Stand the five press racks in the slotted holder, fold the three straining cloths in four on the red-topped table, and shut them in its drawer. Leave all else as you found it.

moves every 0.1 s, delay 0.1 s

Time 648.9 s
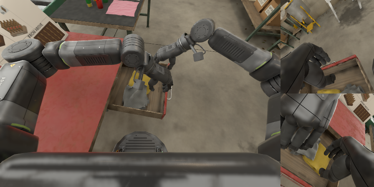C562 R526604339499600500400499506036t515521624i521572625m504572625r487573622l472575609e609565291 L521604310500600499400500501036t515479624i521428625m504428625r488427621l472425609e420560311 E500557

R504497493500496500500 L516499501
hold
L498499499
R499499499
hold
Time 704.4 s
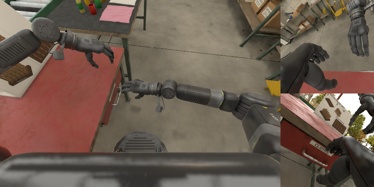C562 R485633319449585513417448520070t515504624i521589625m504590625r488590622l473590609e601592283 L454597343514599505407514467060t515491624i521416625m504416625r488415621l472413609e374559277 E500557

R524487491499506496500
R524488491499506496500
R524488490499506496500
R524489489499506496500
R524490489499506496500
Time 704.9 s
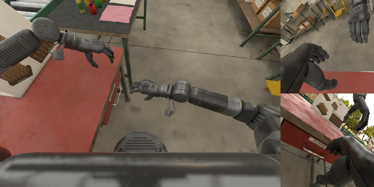C562 R497627314457589516416454530070t515504624i521589625m504590625r488590622l473590609e610593272 L454597343514599505407514467060t515491624i521416625m504416625r488415621l472413609e374559278 E500557

R518493491499504497500
R508497495499502498500
hold
hold
R500499500
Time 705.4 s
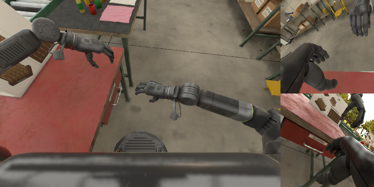C562 R503625311461591517416458535070t515504624i521589625m504590625r488590622l473590609e615591266 L454597343514599505407514467060t515491624i521416625m504416625r488415621l472413609e374559278 E500557

E503499
E518494
E543485
E575474
E605464
E631456
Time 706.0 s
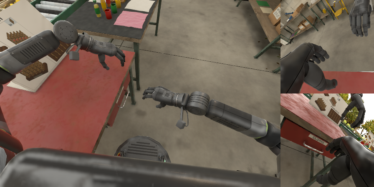C559 R515626309464591522422458547070t515504624i521589625m504590625r488590622l473590609e618592248 L471598348514599503403514481060t515491624i521416625m504416625r488415621l472413609e382560295 E509554

E648450
E657447
E656447
E646450
E629456
